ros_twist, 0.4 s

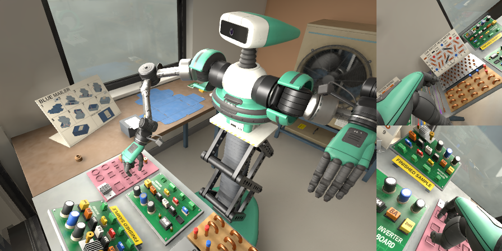R 496 -190 76, 2 0 -100, 100 2 2, 20, tips 15 23 124, 15 71 125, 7 43 73, -10 40 66, -21 40 59. L 297 420 394, 0 -1 -100, -100 0 0, 96, tips 15 12 123, 21 -106 124, 4 -106 125, -13 -107 122, -28 -104 102. Base. Camera 775 449 783, -56 -60 -57, -73 69 0

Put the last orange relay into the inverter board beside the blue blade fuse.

right_twist: {linear: {x: -0.026, y: -0.240, z: 0.001}, angular: {x: 0.01, y: 0.02, z: -0.02}}
right_gripper: {position: 0.019}
right_thumb: {thumb_x: 0.000, thumb_y: 0.000, thumb_z: 0.000}
right_index: {index_x: 0.000, index_y: 0.000, index_z: 0.000}
right_middle: {middle_x: 0.000, middle_y: 0.000, middle_z: 0.000}
right_ring: {ring_x: 0.000, ring_y: 0.000, ring_z: 0.000}
right_little: {little_x: -0.002, little_y: -0.003, little_z: 0.001}
left_twist: {linear: {x: 0.000, y: 0.000, z: 0.000}, angular: {x: 0.00, y: 0.00, z: 0.00}}
left_gripper: {position: 0.096}
left_thumb: {thumb_x: 0.000, thumb_y: 0.000, thumb_z: 0.000}
left_index: {index_x: 0.000, index_y: 0.000, index_z: 0.000}
left_middle: {middle_x: 0.000, middle_y: 0.000, middle_z: 0.000}
left_ring: {ring_x: 0.000, ring_y: 0.000, ring_z: 0.000}
left_little: {little_x: 0.000, little_y: 0.000, little_z: 0.000}
cmd_vel: {linear: {x: 0.000, y: 0.000}, angular: {z: 0.000}}
